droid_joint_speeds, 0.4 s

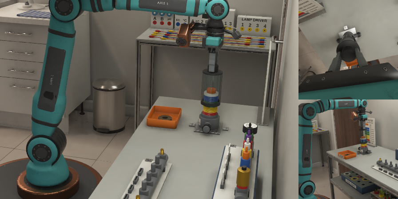R joints -18 6 88 0 86 -167, 687 202 249, 0 1 -100, 9 -100 -1, 41. Camera 1161 -1556 767, -36 87 -34, 92 39 2

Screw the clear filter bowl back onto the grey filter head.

[0.00, 0.01, 0.13, 0.00, -0.14, 0.00, 0.72]
